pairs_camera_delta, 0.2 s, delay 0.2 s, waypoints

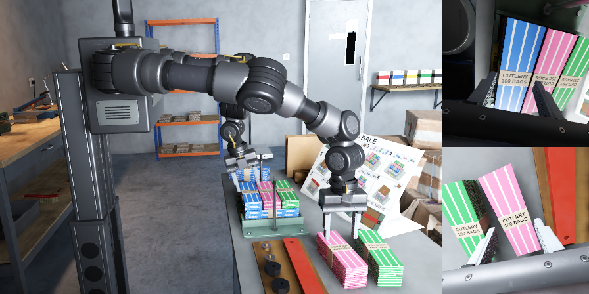R 315 228 941, 4 96 27, -100 4 1, 62. L 96 134 1254, 27 93 25, 96 -27 -5, 61. Base. Camera 583, -3 -96 -27

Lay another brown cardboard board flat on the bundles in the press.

R: position x=-1 y=+0 z=+1 | L: position x=-20 y=-25 z=+55 rotation rx=-16.4 ry=+26.2 rz=+4.2 | base forward=+0 left=+0 turn_left=+0.0
